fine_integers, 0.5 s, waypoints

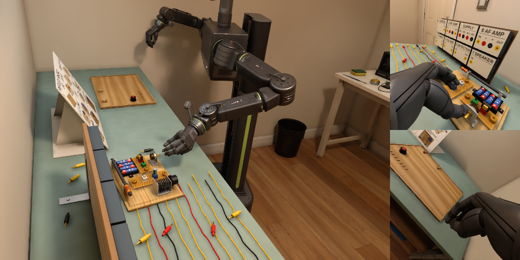R 378 -359 182, 0 0 -100, 91 42 0, 0, tips 13 43 100, 23 42 104, 4 42 105, -8 35 51, -18 34 46. L 343 602 88, 83 2 -55, -3 -99 -10, 39, tips 12 -14 104, 20 -65 105, 5 -65 105, -8 -34 55, -18 -33 50. Base. Camera 412 1534 679, -15 -86 -48, -99 13 8
37839,-35949,18162,-16913,-26463,-17,0,1323,4322,9982,2261,4222,10401,440,4244,10495,-823,3493,5072,-1820,3399,4563,34284,60222,8784,-27074,1145,-14500,3914,1213,-1351,10433,2026,-6501,10513,503,-6547,10545,-823,-3393,5532,-1790,-3253,4982,0,0,0

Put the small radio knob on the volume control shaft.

37848,-35964,18146,-16908,-26456,-28,0,851,3473,10258,2247,4238,10380,470,4524,10611,-824,3492,5084,-1800,3402,4564,39177,47847,8857,-22964,11064,-11159,3899,1216,-1360,10434,2022,-6449,10511,500,-6558,10546,-826,-3374,5461,-1744,-3257,4902,-1,0,0
